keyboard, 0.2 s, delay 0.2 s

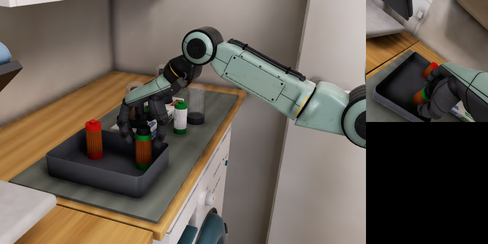R -75 386 766, -1 100 0, -93 -1 36, 48, tips 19 23 149, 31 90 150, 8 90 150, -13 48 79. Camera 474, 2 41 91, 100 -4 0

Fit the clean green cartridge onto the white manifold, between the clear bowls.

> d1 r22 w3
